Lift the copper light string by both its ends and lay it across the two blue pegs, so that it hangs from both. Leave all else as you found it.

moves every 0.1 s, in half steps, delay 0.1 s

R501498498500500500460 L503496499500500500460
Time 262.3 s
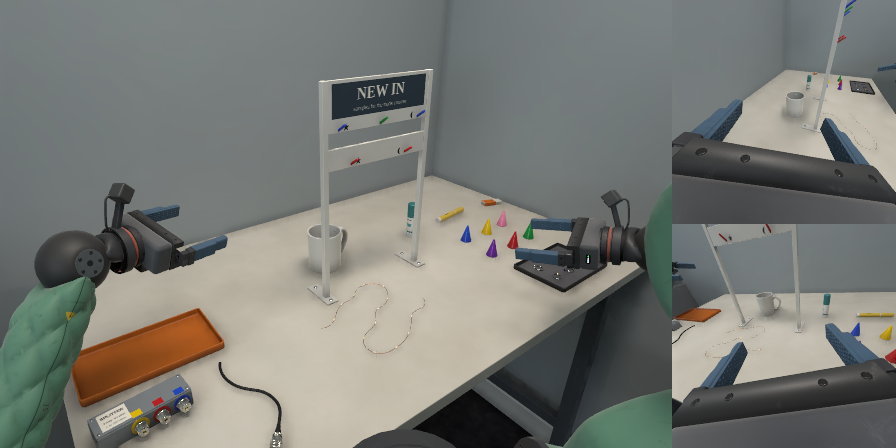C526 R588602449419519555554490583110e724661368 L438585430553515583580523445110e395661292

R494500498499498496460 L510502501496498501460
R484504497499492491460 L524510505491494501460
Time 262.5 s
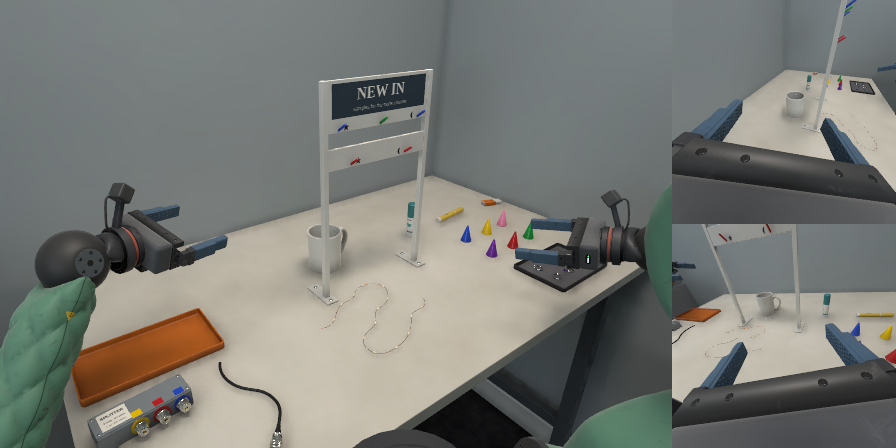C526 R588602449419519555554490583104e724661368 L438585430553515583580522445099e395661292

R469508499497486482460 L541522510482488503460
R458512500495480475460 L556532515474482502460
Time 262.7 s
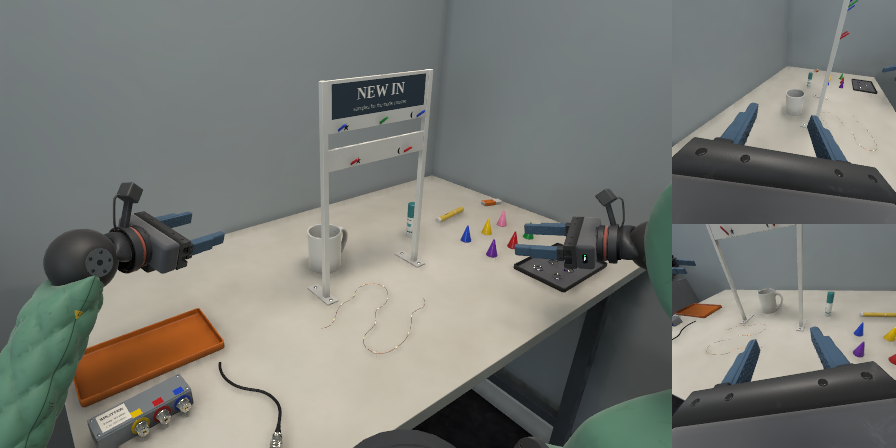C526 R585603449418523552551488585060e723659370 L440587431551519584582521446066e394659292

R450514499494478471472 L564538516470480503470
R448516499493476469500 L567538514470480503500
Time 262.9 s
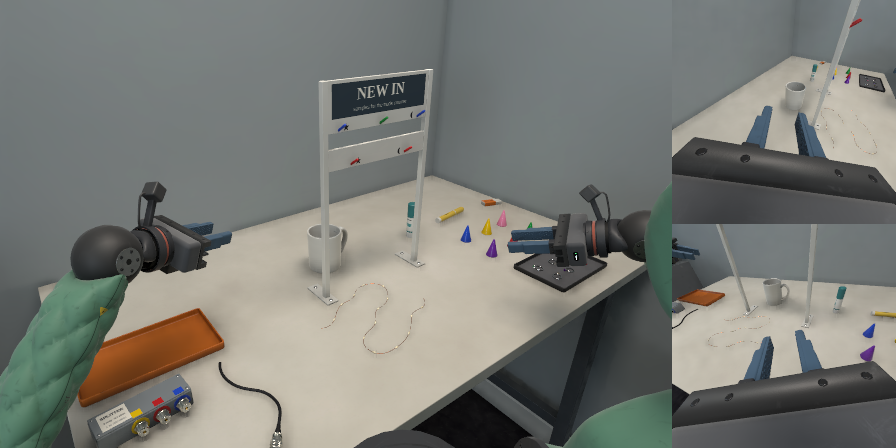C526 R580604450417531546543485589025e722655376 L446591433545528585585516450025e390653292

R447516496493476469500 L569538513468478503500
R451516497493476469500 L572538512468478503500
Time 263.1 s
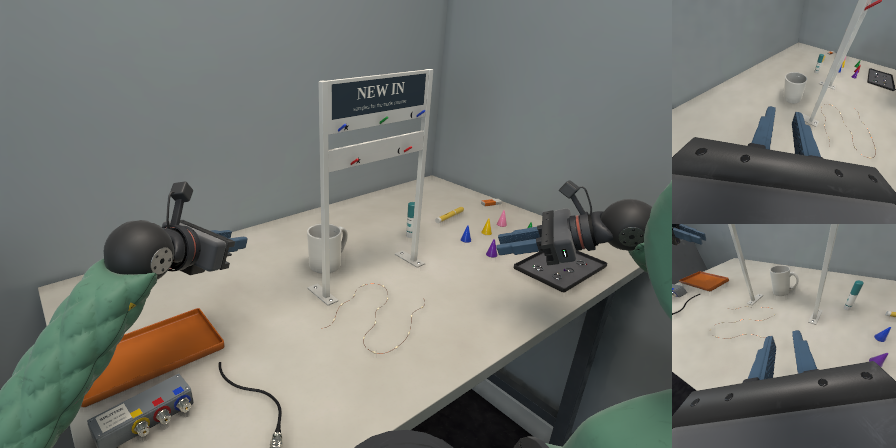C526 R575607450417542538534483593025e718651383 L453595435539538584588512454025e387646293

R453518498495476469500 L570536509468480503500e460376555
R451518497495476469500 L572534505468480503500e463358564
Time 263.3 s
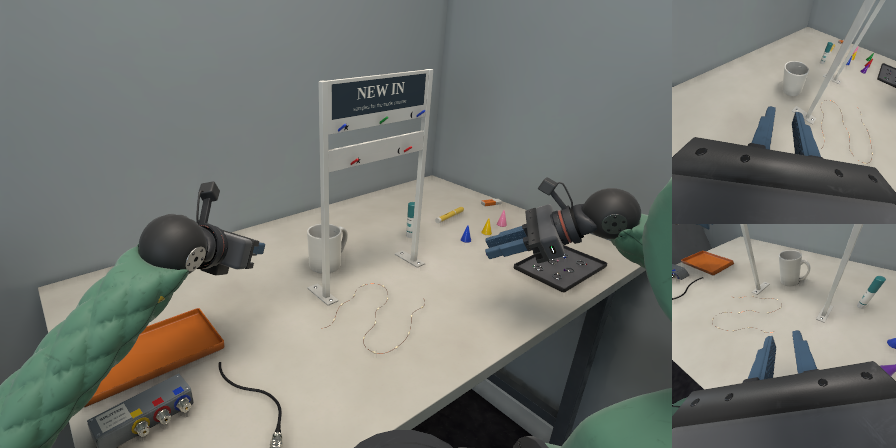C526 R570609450420551530524482595025e714646389 L460600436532547582592507460025e383636298

R453520498493476469500 L573532502467480505500e467342572
R454520498493476469500 L574532498468480503500
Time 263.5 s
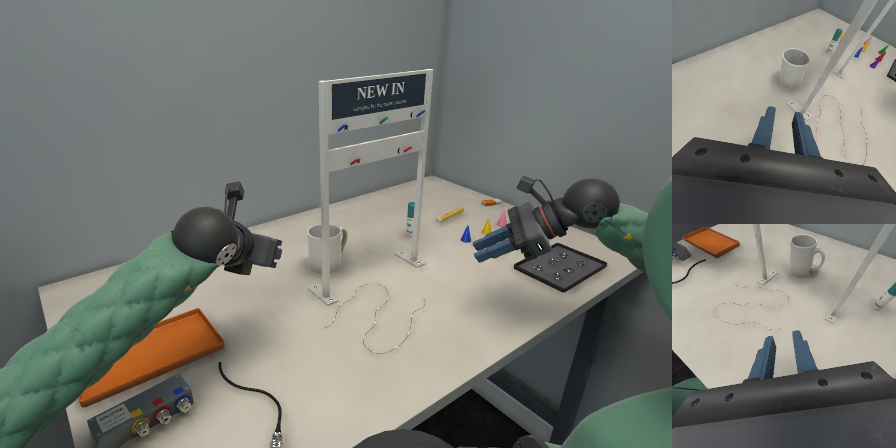C526 R564611450423560522514482597025e709642396 L467604437525557578594504466025e379622303

R453520498493476469500 L576526490468480503500
R455524497495476469500 L575524481468478503500
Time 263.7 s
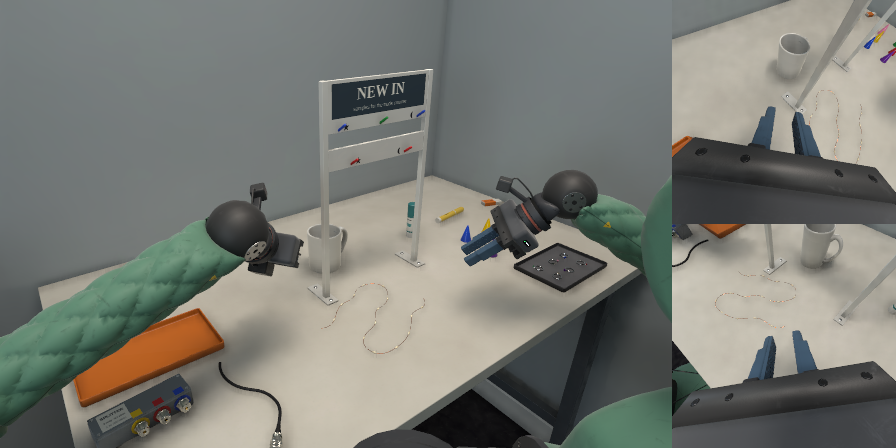C526 R559613450429569514503483599025e703637402 L475607437520566573596501473025e376606311

R458524495495476469500 L573522472467480505500e522324593
R459526496493476469500 L575526469467480505500e533334596
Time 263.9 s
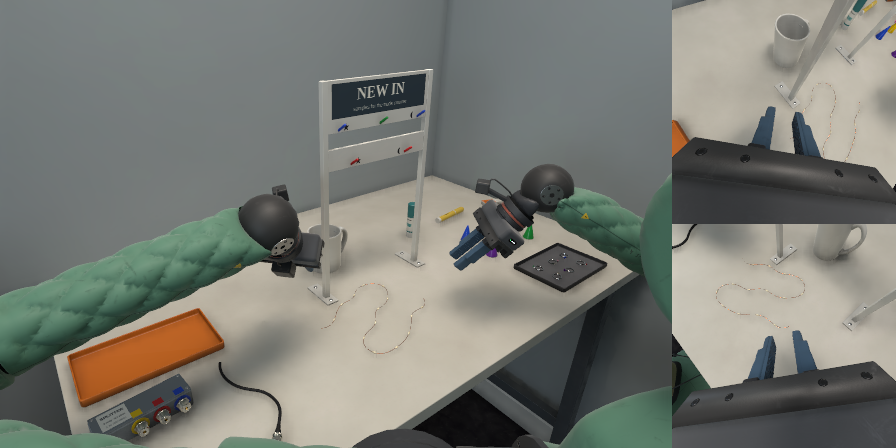C526 R553617450438578505491486599025e693631411 L484610435512575565598500482025e377579323

R460530494493476469500 L565540474468480503500e546354596
R464534495495478469500 L548554488468480503500e551376593
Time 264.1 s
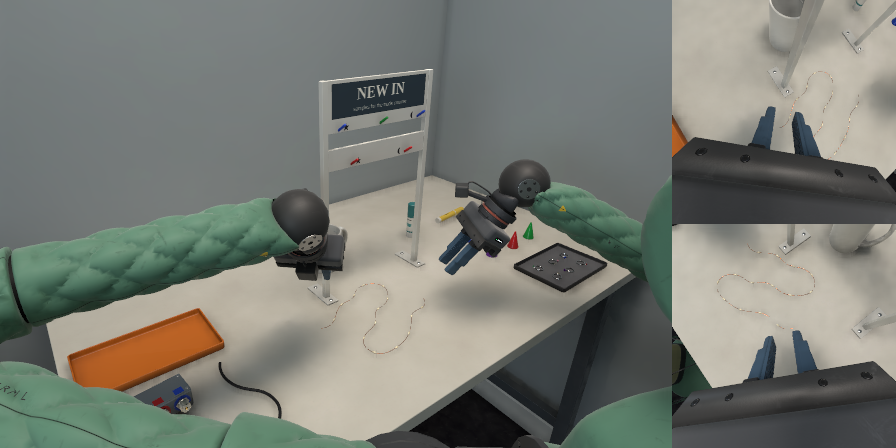C526 R549620449447585498481491598025e686627415 L491615432506583556599500490025e382564333

R471532493496480472500 L532560499470482501500
R477530493495482475500 L519558506475484501500
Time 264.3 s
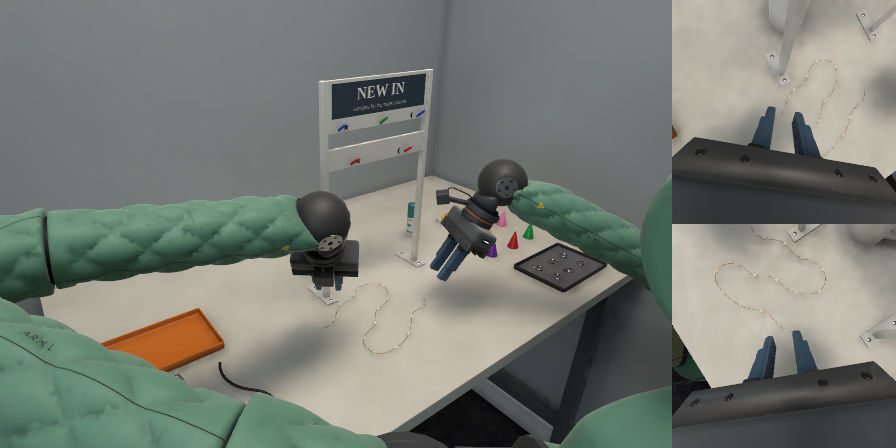C526 R546624449457590493473494596025e680624419 L494621432502588547600500496025e387554342

R487524494497486482500 L508544507481488500500
R494516494498490487500 L503528505487492502500
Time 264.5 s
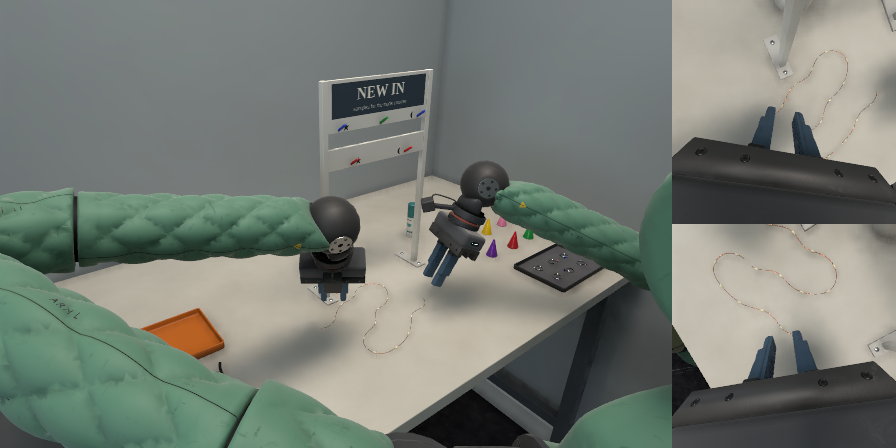C526 R544627449462592490468498595025e678623420 L495626433500591542600499500025e388552345

R497506495 L502514501493494502500
R499502496499498497500 L503504499
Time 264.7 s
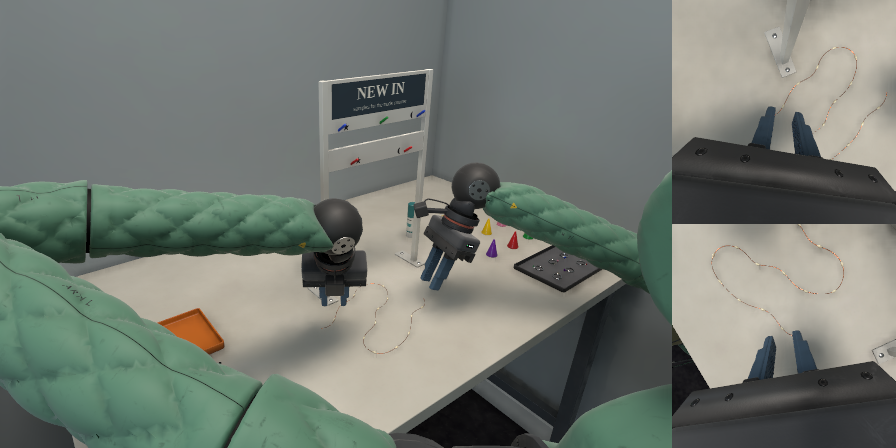C526 R543628448467594488465500594025e675621422 L495629433498593538600500503025e391548349

hold
hold
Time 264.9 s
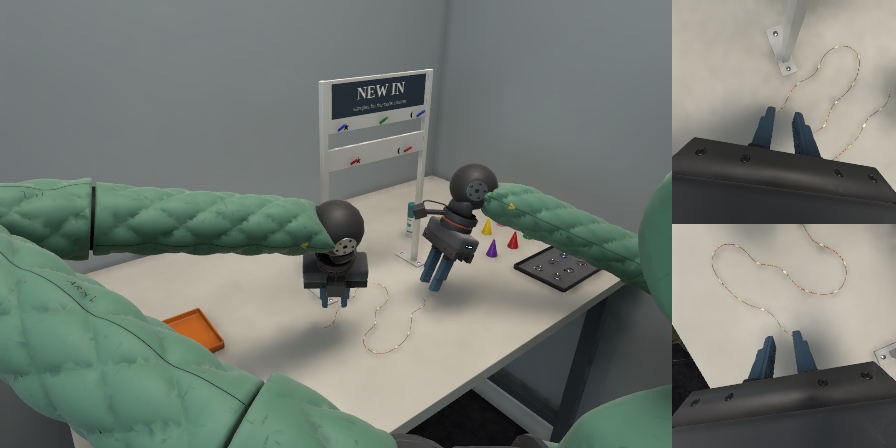C526 R543629448467594487465500594025e674621422 L495629434498593538600501504025e392548350

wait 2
R503496499
R503494497 L501494496
R503494497 L501492496
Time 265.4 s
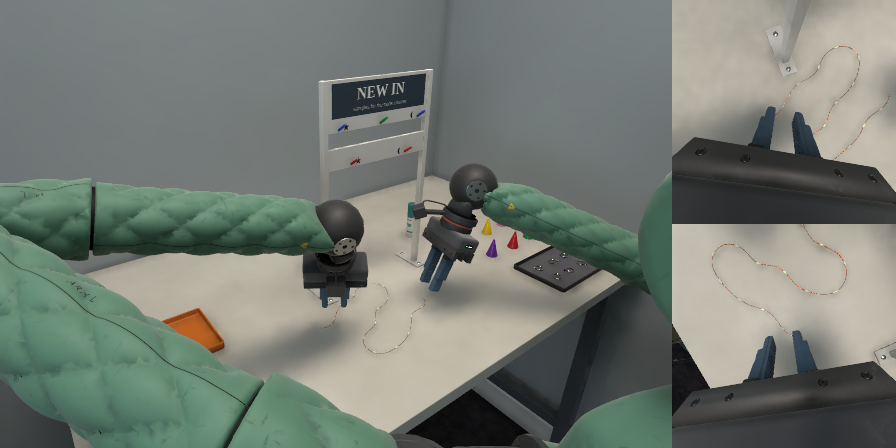C526 R543629448467594487465500594025e674621422 L495629434498593538600501504025e392548349

hold
L503496499
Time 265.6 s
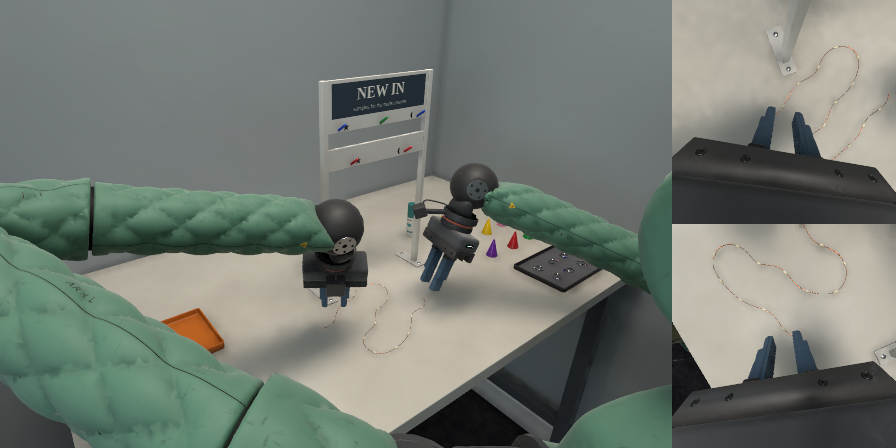C526 R544628448467594487465500594025e675621422 L495628433498593538600500504025e391548349

hold
R501502498 L502502501
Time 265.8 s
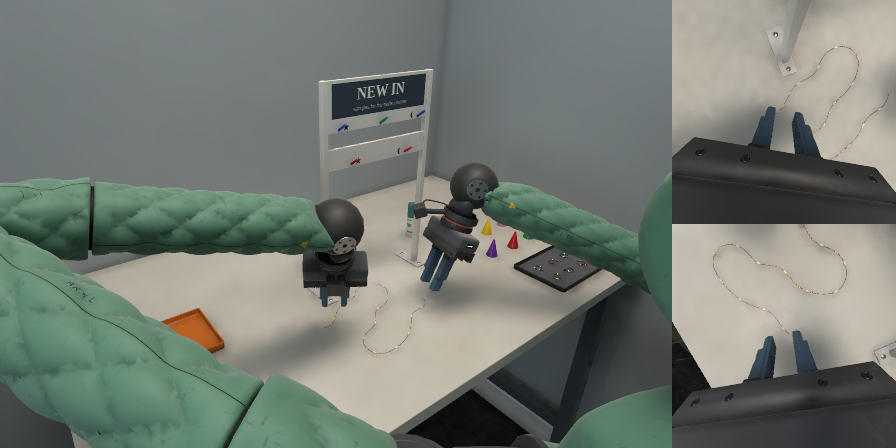C526 R544628448467594487465500594025e675621422 L495628433498593538600501504025e391548349

R494520494 L502522507
R488540490 L502540513
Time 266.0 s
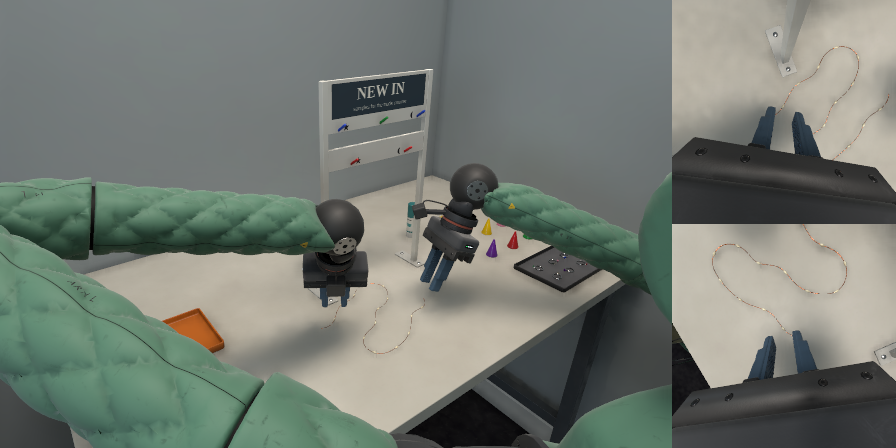C526 R543630448467594487465500594025e674622421 L495630434498593538600501504025e392548350

R486548490 L502548515
R488542490 L502542513e509512532
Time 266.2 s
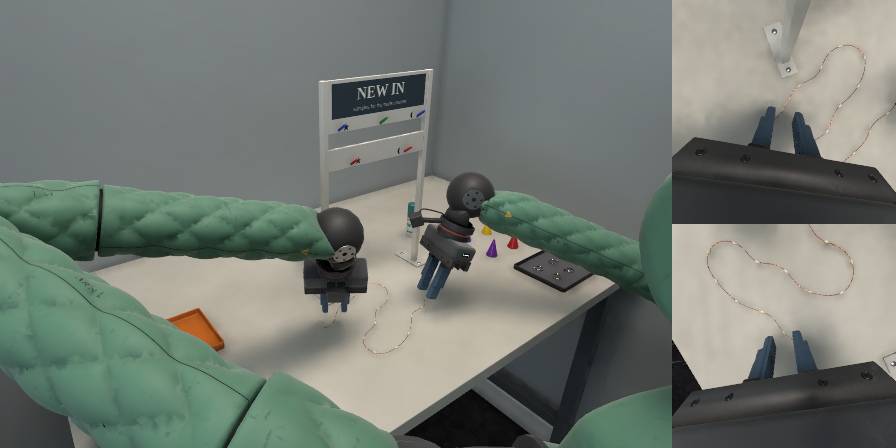C526 R542634447467594487465500594025e674624421 L495634436498593538600501504025e392548352

R490530491 L503528509
R494516494 L503516505
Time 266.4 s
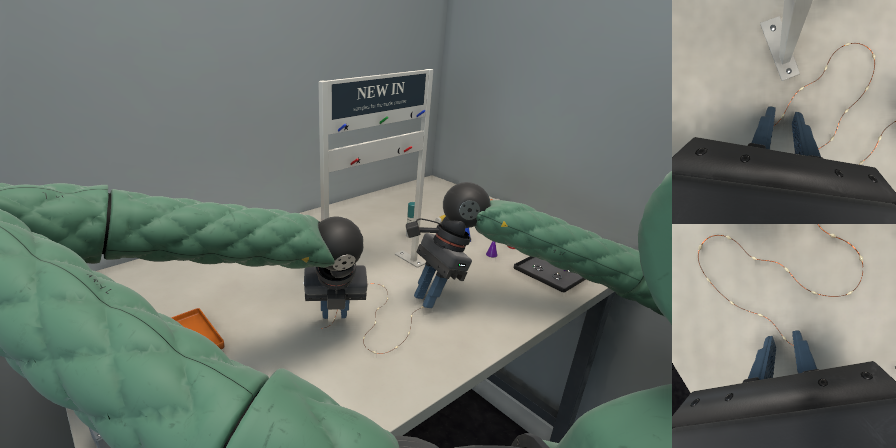C526 R540639446467594487465500594025e673627420 L495639437498593538600501504025e393550355

R499506496
R501500496
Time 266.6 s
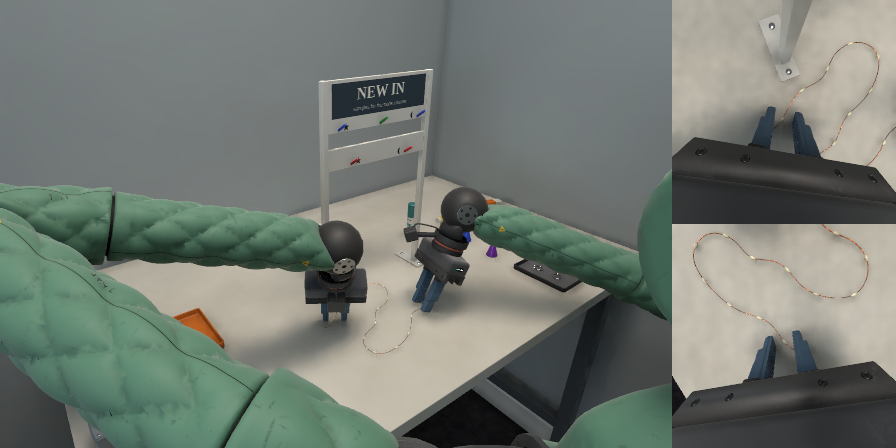C526 R540640446467594487465500594025e673627420 L495640438498593538600501504025e394549356

hold
hold
R503500499500500500475 L501500498500500500475
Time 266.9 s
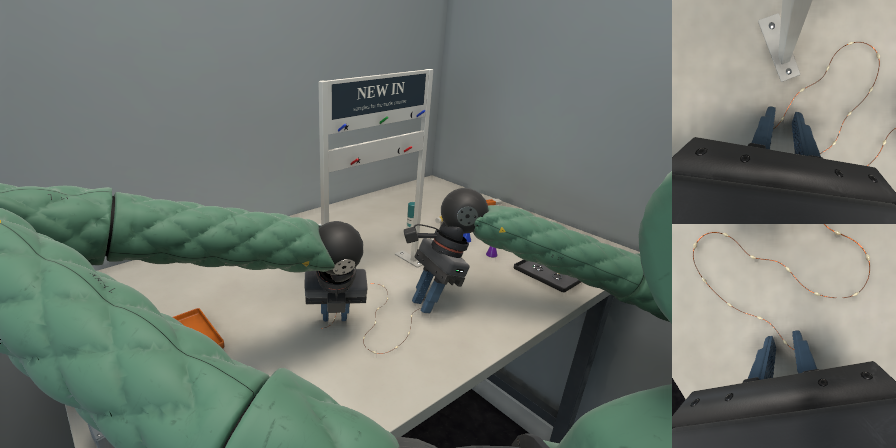C526 R540640446467594487465500594025e673628420 L495640438498593538600500504025e394550356

hold
L501502498
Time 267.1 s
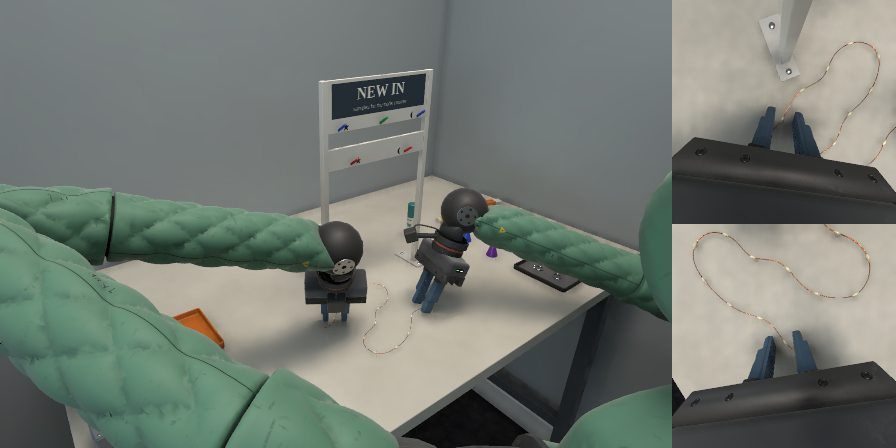C526 R540640446467594488465500594015e673628420 L495640438498593538600500504025e393550356

hold
R501502498
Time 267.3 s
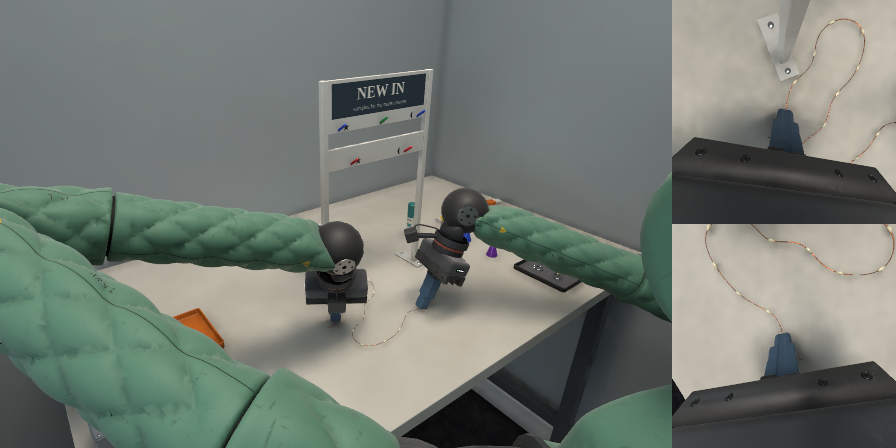C526 R540640446467593488465500594000e673628420 L496640438499593538600500504000e393550356

L500502500
hold
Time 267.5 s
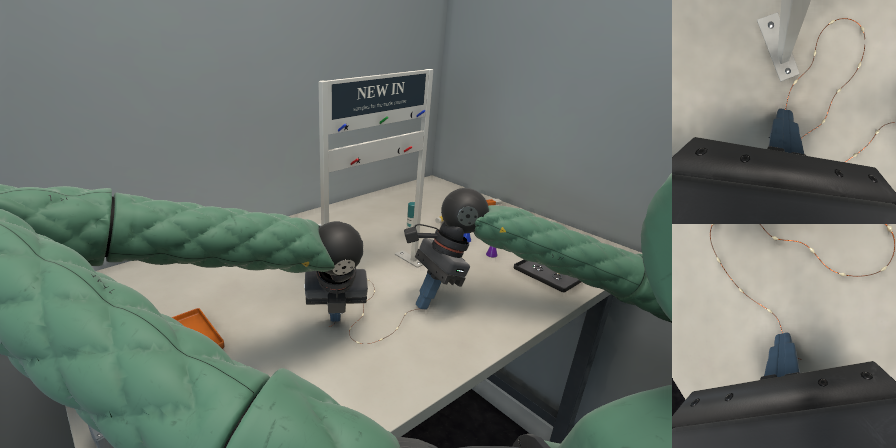C526 R540640446467594488465500594000e673628420 L496640438499593538600500504000e393550356

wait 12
L500502500500500500500
hold
hold
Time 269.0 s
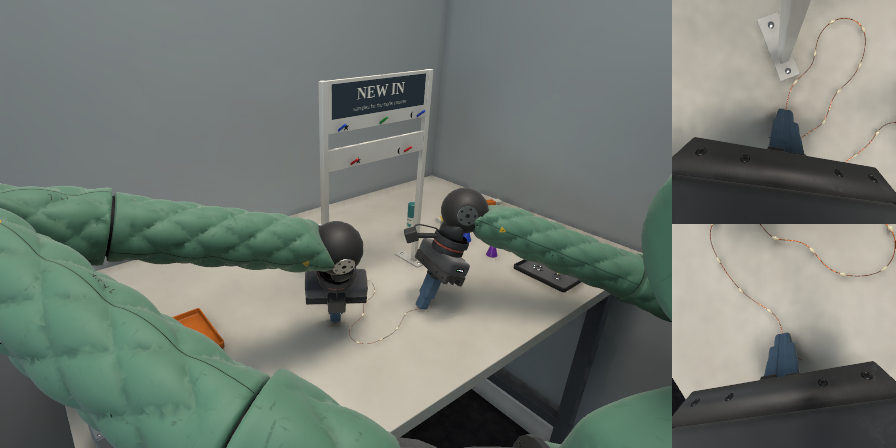C526 R540640446467594487465500594000e673628420 L496640438499593537600500504000e394550356

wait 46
R501482498 L500482500
R503460499502500501500 L499460496499502502500
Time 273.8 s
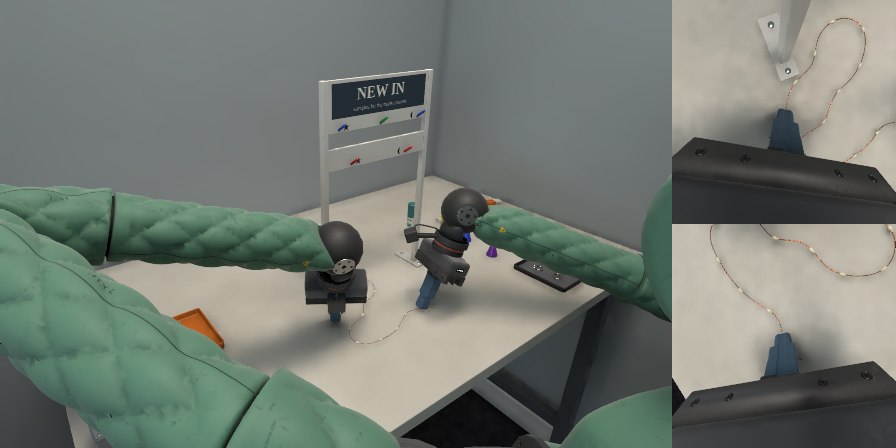C526 R540640446467594487465500594000e673628420 L496640438499593537600500504000e393550356

R512428502504500499500 L500428479501508503500
R524404503508500500500 L500404458501516504500
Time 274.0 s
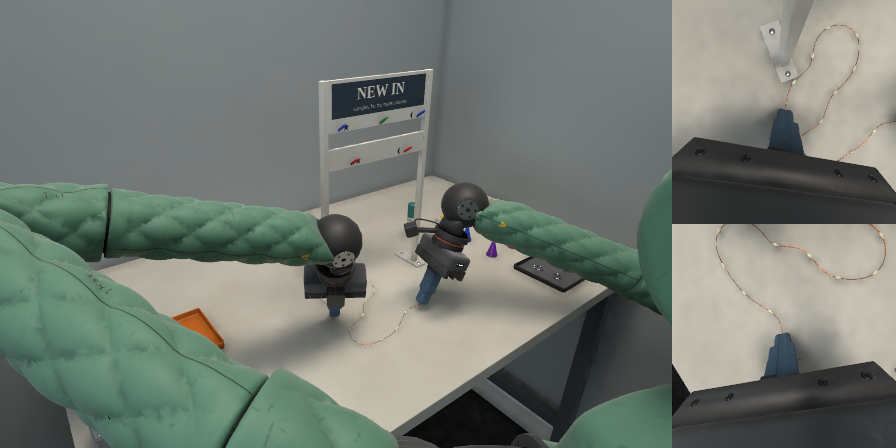C526 R540636446467594488465500594000e673626421 L495636437498593537600501503000e393549354

R541398510510500501500 L494398439500522506500e471512437
R552406520512500502500 L483406432500526508500e465534431
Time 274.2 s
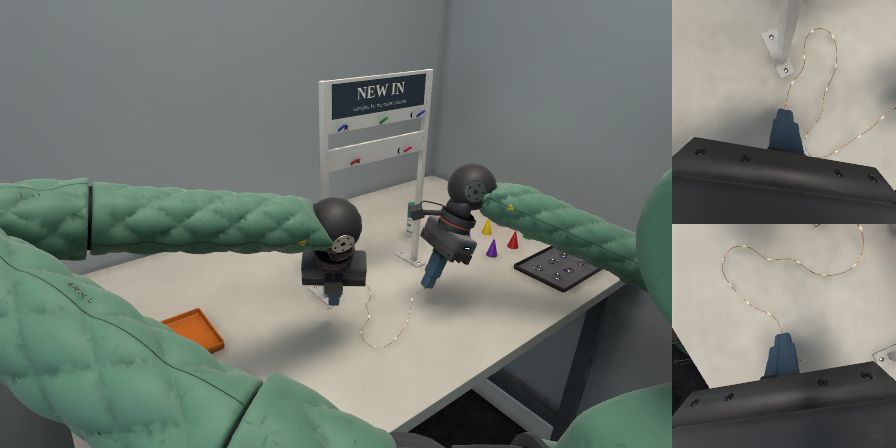C526 R544623447467594492465496594000e675618422 L495623431500593538600503494000e389549345

R561412532512500502500 L474412429500528508500e460552425
R563412534512500502500 L466412433501528509500e462560426
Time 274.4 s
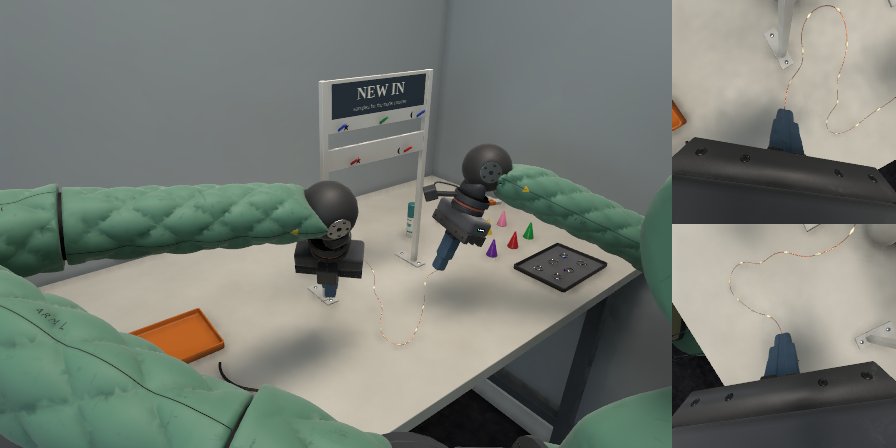C526 R549616449466594495465492593000e678615422 L493616425501593538599505487000e387552341

R564414537512502502500 L460412440501528509500e469568436
R563412538512502502500 L455412448499528510500
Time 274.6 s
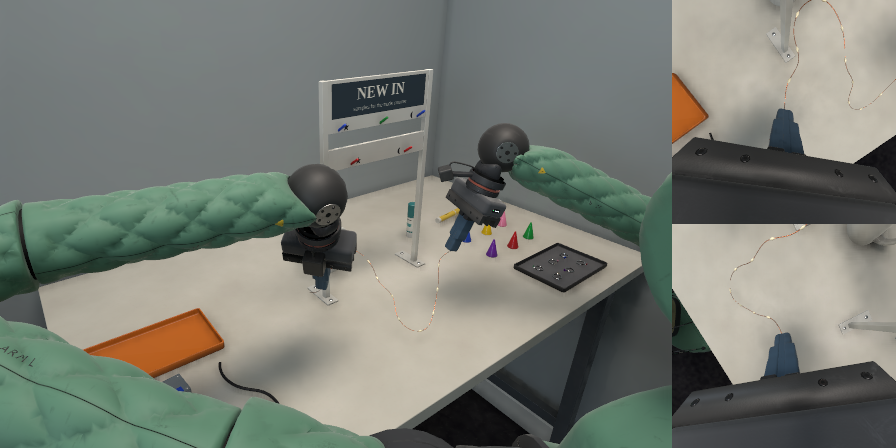C526 R555608453466594499465488593000e682610421 L489608419502592539597508477000e383558332

R566414543512500502500 L457414457500528508500
R569414547512500502500 L459414464500528508500
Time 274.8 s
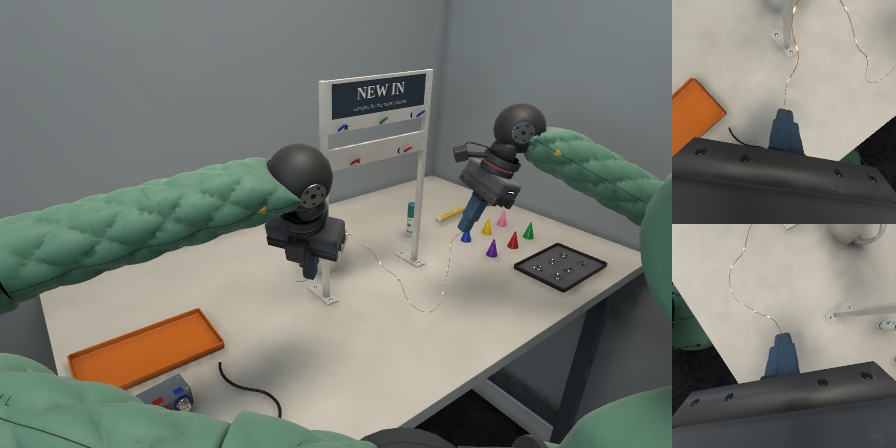C526 R563597459465594504466483592000e688603419 L483597413503592538593511465000e379569323

R573418548512502502500 L461416469500526508500
R573416548512502502500 L465416472499526510500
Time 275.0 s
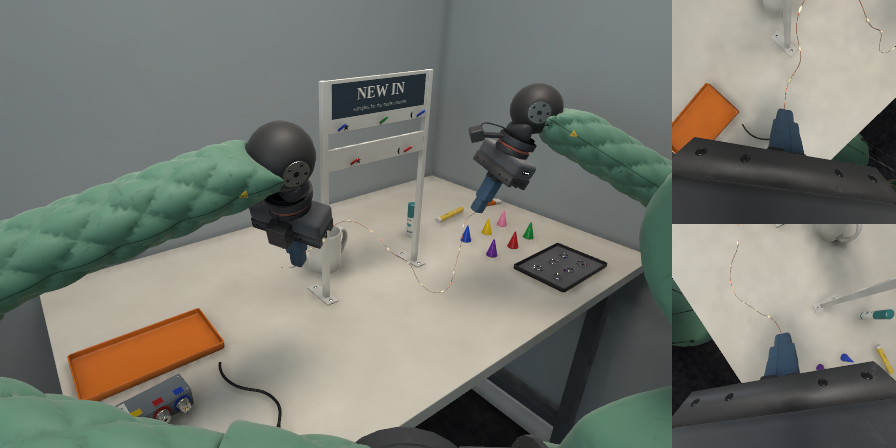C526 R568591463465593507466480592000e690601419 L480591411504592538590513458000e378572322

R575418550512500502500 L466418473500526508500
R571420547512500502500 L468418474500524508500
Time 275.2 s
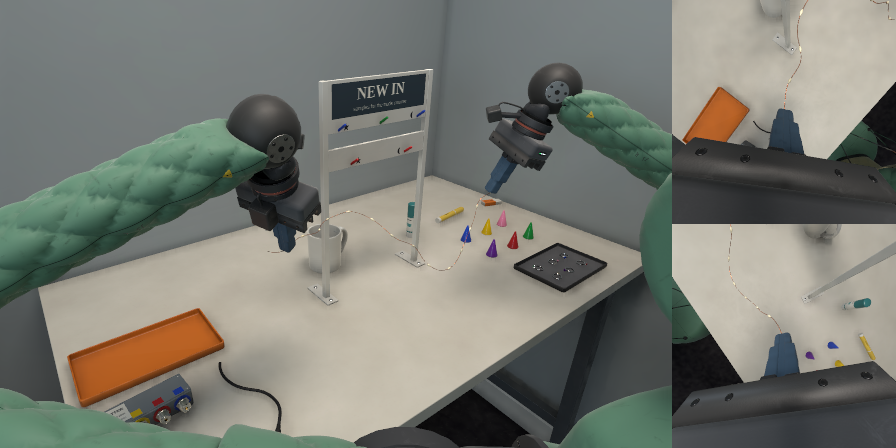C526 R576582468464593511467476591000e693596417 L477582408505592538585516450000e378574320

R571420547512502502500 L468420474500524508500
R569418548512502502500 L472416475501526509500
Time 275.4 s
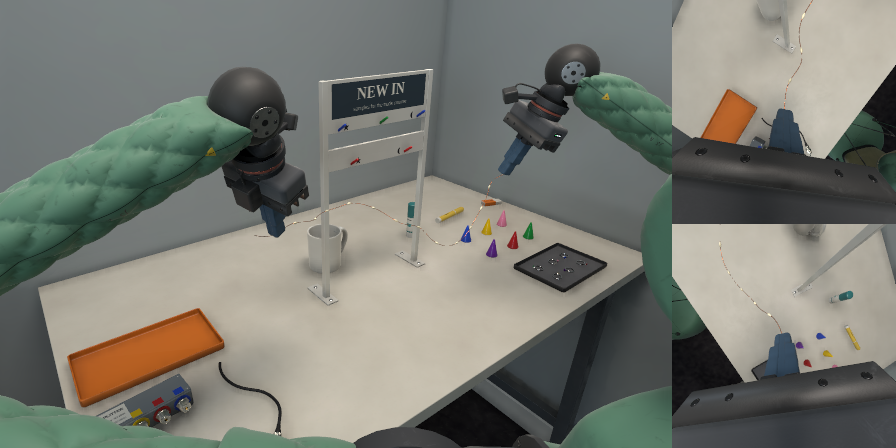C526 R585572474463592516467471590000e698590415 L472572405506593537579518441000e377575318

R561412552512500502500 L476412484501528509500
R548408555514500502500 L480406498501530509500
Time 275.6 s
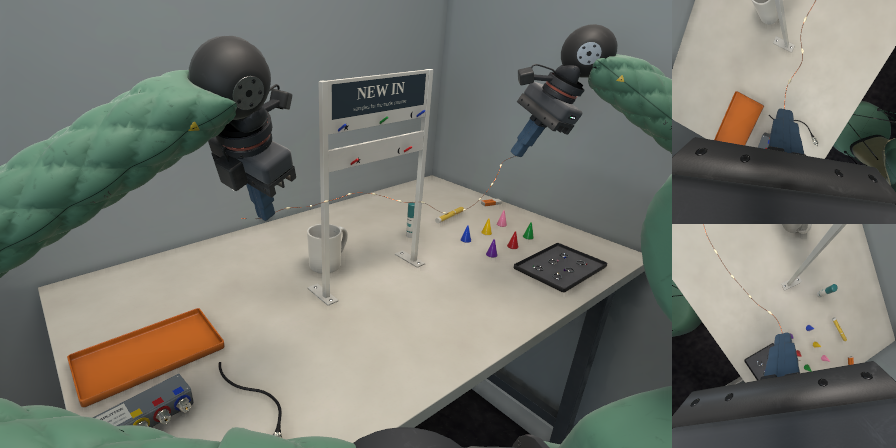C526 R590566478463591519467469589000e699588414 L470566403507592537574520436000e377575317

R521408561515502500500 L485408521499530510500e513432512
R498410568515502500500 L490410539499530510500
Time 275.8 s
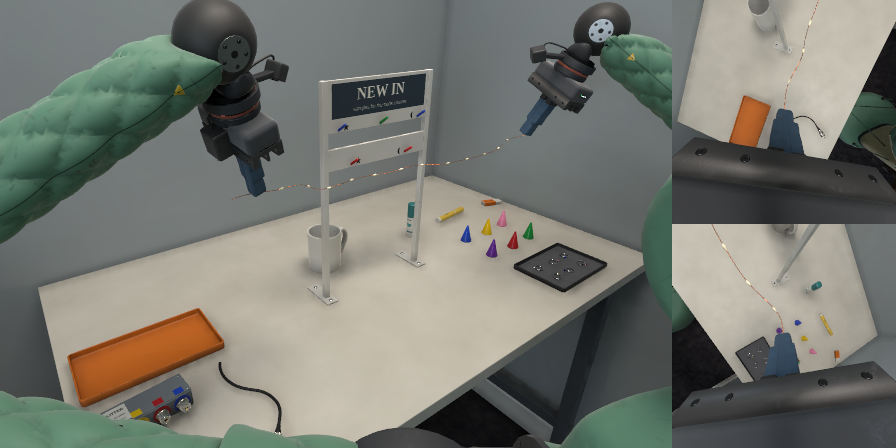C526 R594557484462590523467464588000e699583414 L468557404508593537566523428000e378570317

R481416582514502502500 L491416556501532511500
R476428585514502502500 L488428559501530509500
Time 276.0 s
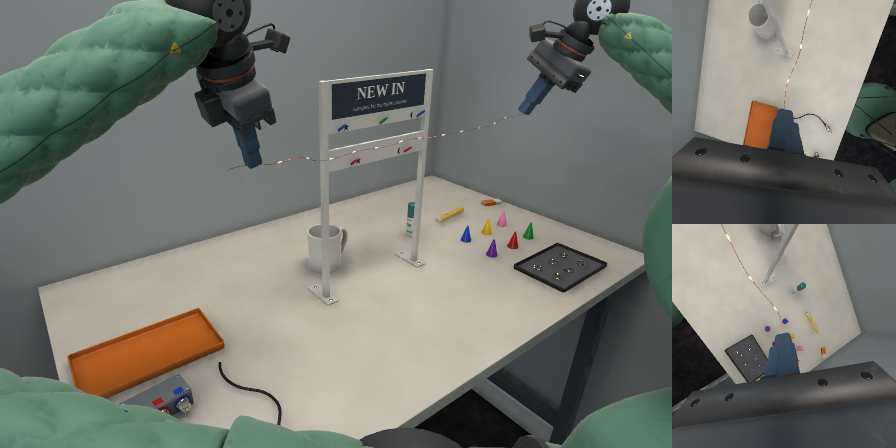C526 R593548492462589527468460586000e694577416 L467548408509593535557525421000e379562318

R475444576514502502500 L488446553502526507500
R475460559512500502500 L487462542503518505500
